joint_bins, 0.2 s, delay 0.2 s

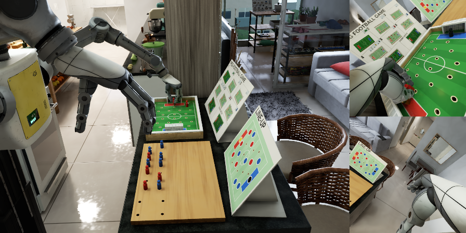R joints 10 117 16 112 106 -70 32, 519 -472 484, 0 0 -100, 100 0 0, 104, tips 9 -10 133, 25 112 135, 7 113 135, -11 113 131. L joints 70 89 -100 89 128 -23 -35, 600 577 62, 0 0 -100, -91 41 0, 7, tips 16 -37 134, 26 -60 136, 6 -60 135, -11 -46 62. Torso joints 920. Base. Camera 642 -943 730, -2 89 -45, 100 0 -5

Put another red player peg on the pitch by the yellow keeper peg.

128 128 128 128 128 128 128 255 128 128 128 128 128 128 128 128 128 128 128 128 126 126 129 127 128 129 127 0 128 128 128 128 128 128 128 128 128 128 128 128 128 128 128 128
